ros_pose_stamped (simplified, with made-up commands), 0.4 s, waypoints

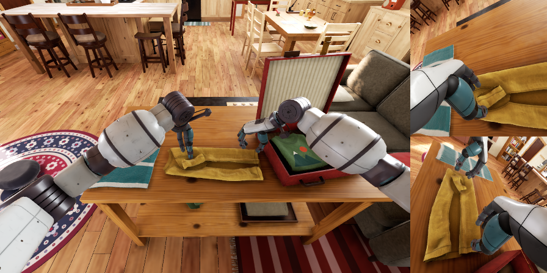R 715 -207 863, -3 -5 -100, 51 86 -6, 41, tips 22 27 153, 30 89 154, 6 89 154. L 692 74 865, -35 -13 -93, -87 -32 38, 56, tips 22 -20 153, 29 -96 155, 6 -96 154. Base. Head 0 45. Camera 196 0 1448, 71 0 -71, 0 -100 0
right_pose: {position: {x: 0.7151, y: -0.2069, z: 0.8633}, orientation: {x: -0.266, y: -0.963, z: 0.029, w: 0.009}}
right_gripper: {position: 0.0412}
right_thumb: {thumb_x: 0.0215, thumb_y: 0.0273, thumb_z: 0.1531}
right_index: {index_x: 0.0300, index_y: 0.0887, index_z: 0.1542}
right_middle: {middle_x: 0.0060, middle_y: 0.0891, middle_z: 0.1542}
left_pose: {position: {x: 0.6917, y: 0.0739, z: 0.8649}, orientation: {x: 0.806, y: -0.560, z: -0.108, w: 0.158}}
left_gripper: {position: 0.0562}
left_thumb: {thumb_x: 0.0215, thumb_y: -0.0196, thumb_z: 0.1532}
left_index: {index_x: 0.0295, index_y: -0.0963, index_z: 0.1546}
left_middle: {middle_x: 0.0057, middle_y: -0.0959, middle_z: 0.1544}
base: {forward: 0.0000, left: 0.0000, turn_left: 0.000}
head: {pan: -0.002, tilt: 0.785}

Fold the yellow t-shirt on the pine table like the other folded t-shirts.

right_pose: {position: {x: 0.7229, y: -0.2096, z: 0.8476}, orientation: {x: -0.030, y: -1.000, z: -0.010, w: 0.002}}
right_gripper: {position: 0.0416}
right_thumb: {thumb_x: 0.0216, thumb_y: 0.0269, thumb_z: 0.1532}
right_index: {index_x: 0.0300, index_y: 0.0888, index_z: 0.1543}
right_middle: {middle_x: 0.0059, middle_y: 0.0896, middle_z: 0.1544}
left_pose: {position: {x: 0.6924, y: 0.0735, z: 0.8378}, orientation: {x: 0.800, y: -0.569, z: -0.109, w: 0.156}}
left_thumb: {thumb_x: 0.0216, thumb_y: -0.0190, thumb_z: 0.1533}
left_index: {index_x: 0.0295, index_y: -0.0967, index_z: 0.1549}
left_middle: {middle_x: 0.0059, middle_y: -0.0954, middle_z: 0.1543}
